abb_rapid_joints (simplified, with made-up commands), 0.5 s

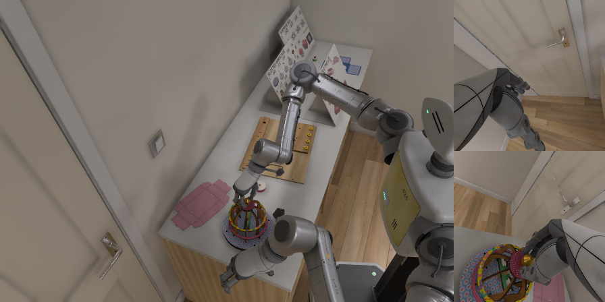R joints 81 65 -99 125 45 -40 58, 591 -136 215, -1 -2 -100, 75 66 -2, 23, tips 15 31 134, 26 69 136, 7 71 135, -11 46 60. L joints 71 72 -51 137 65 -100 92, 569 249 415, 0 0 -100, -96 -29 0, 104, tips 9 10 133, 25 -112 135, 6 -113 135, -11 -113 131. Torso joints 803. Base. Camera 531 625 1310, 11 -68 -73, -99 -8 -7
T_ROB_R: MoveAbsJ [80.8,64.9,-98.6,124.8,45.4,-39.6,58.4], v10, fine, tool0;
T_ROB_R: g_MoveTo 22.9;
T_ROB_R: Set_thumb [15.3,30.9,134.0];
T_ROB_R: Set_index [25.7,69.4,135.6];
T_ROB_R: Set_middle [6.8,70.6,135.2];
T_ROB_R: Set_ring [-10.8,46.3,60.1];
T_ROB_L: MoveAbsJ [70.5,72.1,-50.7,137.0,65.0,-100.1,92.5], v10, fine, tool0;
T_ROB_L: g_MoveTo 103.7;
T_ROB_L: Set_thumb [8.8,9.9,133.1];
T_ROB_L: Set_index [24.9,-112.4,134.9];
T_ROB_L: Set_middle [6.5,-112.6,135.3];
T_ROB_L: Set_ring [-11.3,-113.2,131.3];
Set_torso [803.4];
Set_base [0.0,0.0,0.0];

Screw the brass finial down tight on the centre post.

T_ROB_R: MoveAbsJ [96.3,62.2,-111.6,117.0,96.7,-19.8,-6.3], v150, fine, tool0;
T_ROB_R: g_MoveTo 31.3;
T_ROB_R: Set_thumb [14.4,26.2,134.3];
T_ROB_R: Set_index [25.7,74.2,135.5];
T_ROB_R: Set_middle [6.8,75.0,135.2];
T_ROB_R: Set_ring [-10.7,43.8,70.3];
T_ROB_L: MoveAbsJ [70.6,72.1,-50.8,137.0,65.1,-100.2,92.5], v10, fine, tool0;
Set_base [-0.2,0.1,0.0];
